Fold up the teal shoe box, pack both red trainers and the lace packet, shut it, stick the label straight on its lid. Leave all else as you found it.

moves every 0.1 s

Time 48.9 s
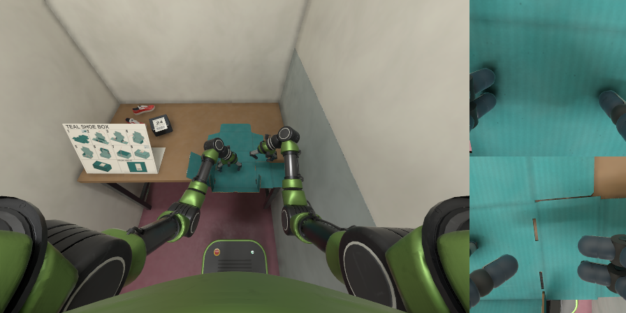C556 R538693375492599509600508500046t500468630i512531630m488531631e555652283 L491712367499600500600501498090t500554646i512447647m488447647e453652284 E500557

R532540555502500506500
R528542551502500506500
R520531537
R511518521
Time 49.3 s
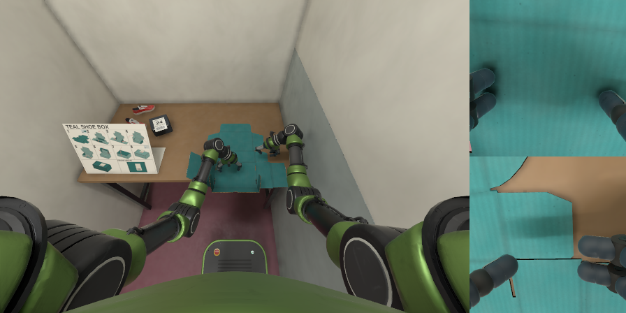C556 R546705389486599510599514500046t500468630i512531630m488531631e560645298 L491712367499600500600501498090t500554646i512447647m488447647e453652284 E500557

hold
R501502502501500500500
hold
hold
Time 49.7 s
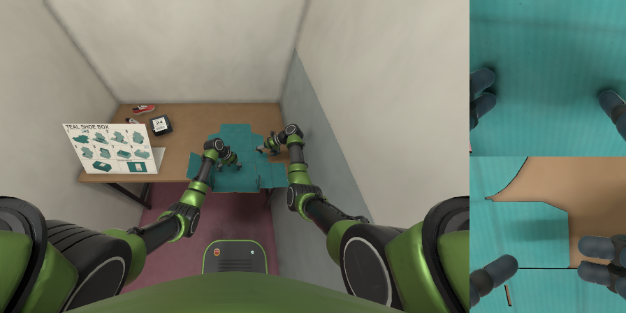C556 R547706391486598511599514500046t500468630i512531630m488531631e561643300 L491712367499600500600501498090t500554646i512447647m488447647e453652284 E500557

R501512500500500501500 L500509498504499504500
R501522501500499502500 L500508498508499504500
R501529501 L500508497511499504500
R501528501 L500508497512498504500
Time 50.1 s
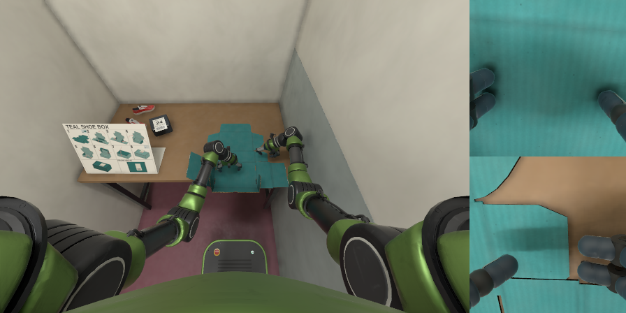C556 R547712391484598510599515501046t500468630i512531630m488531631e561642302 L491712367499600508600501498090t500554646i512447647m488446646e452653281 E500557

R500520500 L500508497513498504500t500503500
L500508497513498503500
R496504500 L500508497514499503500
R491502500m500501500 L500508497513499503500m500502501
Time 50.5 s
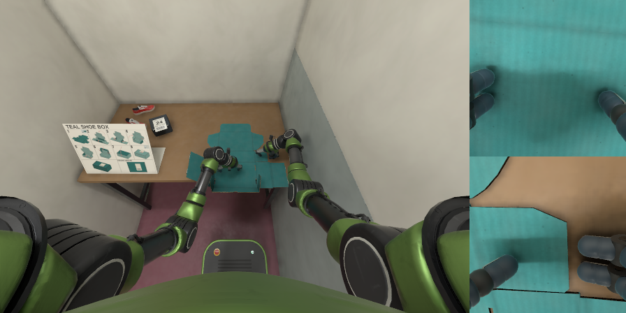C556 R547715391484598511599516501046t500468630i512531630m488530630e561641303 L492712367498598521600502500091t500554646i512447647m488445646e451656273 E500557

R487502500 L499508498513499502500
R486501500 L499508498513499502500t500503500
R489498499 Lm500503501
R492493499 L499508499506500501500m500504501
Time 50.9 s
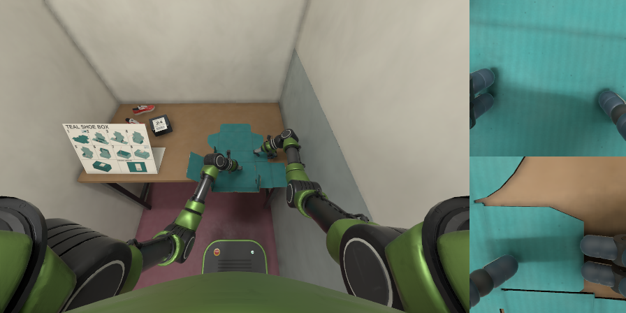C556 R543715392485598511599515501049t500468630i512534631m488534631e560642303 L491712367497594533600503501091t500554646i512447647m488445646e449657267 E500557

R494487499i500498500
R494481500501500500500i500496499m500496500
R492475499505500500500i500495499 Lm500505502
R488471498509500500500i500494498m500494499 Lm500506502
